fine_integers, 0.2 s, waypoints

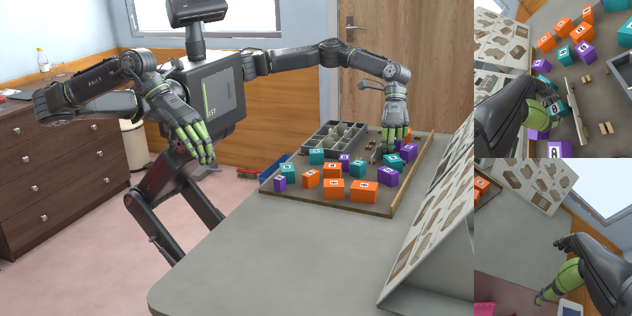R 377 -442 251, 0 0 -100, 100 0 0, 96, tips 15 -12 123, 21 106 124, 4 106 125, -13 107 122, -28 104 102. L 596 186 54, 0 0 -100, -32 95 0, 21, tips 15 -28 125, 24 -64 126, 7 -64 126, -10 -40 66, -21 -39 59. Camera 1075 -1122 658, -58 70 -41, 79 60 -10
37728,-44186,25097,-22180,-22206,-17,9600,1493,-1203,12306,2112,10564,12424,394,10632,12532,-1255,10668,12163,-2815,10435,10223,59580,18626,5407,-5158,30938,31,2101,1499,-2820,12524,2394,-6428,12571,678,-6416,12590,-954,-3979,6624,-2108,-3879,5940

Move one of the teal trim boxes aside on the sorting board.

37714,-44122,25119,-22241,-22152,-22,9600,1492,-1200,12307,2113,10562,12425,393,10631,12533,-1256,10666,12164,-2816,10434,10224,59546,18655,5360,-4999,30986,-36,601,1599,-3620,12224,2294,-6328,12471,578,-6316,12390,-954,-3979,6324,-2008,-3879,5640
